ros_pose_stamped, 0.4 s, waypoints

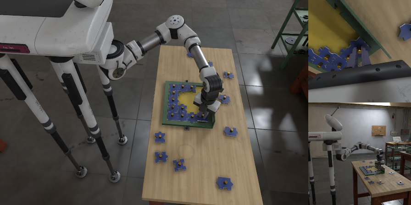R 690 -124 41, 0 0 -100, 86 -51 0, 11. Base. Camera 510 -759 916, -6 62 -78, 100 9 0
pose: {position: {x: 0.6900, y: -0.1239, z: 0.0412}, orientation: {x: -0.870, y: -0.493, z: 0.002, w: 0.000}}
gripper: {position: 0.0110}
base: {forward: 0.0000, left: 0.0000, turn_left: 0.000}

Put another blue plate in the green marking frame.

pose: {position: {x: 0.6901, y: -0.1238, z: 0.0368}, orientation: {x: -0.870, y: -0.493, z: 0.001, w: 0.000}}
gripper: {position: 0.0000}
base: {forward: 0.0001, left: 0.0000, turn_left: 0.000}
